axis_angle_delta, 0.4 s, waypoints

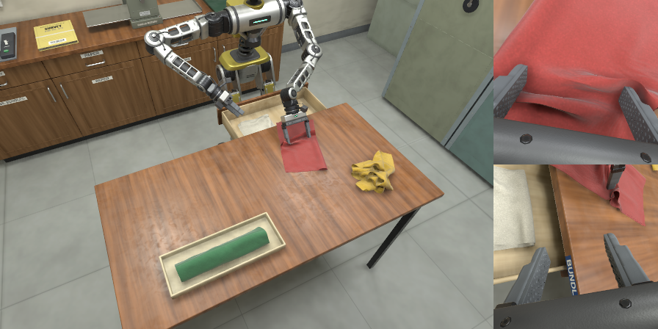R 421 -260 891, 59 56 -59, 71 0 71, 60. L 626 -48 817, 65 -3 -76, -4 -100 0, 100. Base. Camera 1453 -721 1845, -58 28 -76, 43 90 1

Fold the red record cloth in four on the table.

right position: -0.1 0.2 -0.1; rotation: -0.28 -0.66 -0.69 0.4
left position: -0.3 -0.1 -0.2; rotation: -0.03 0.19 0.98 3.9
base: 0.0 0.0 0.0
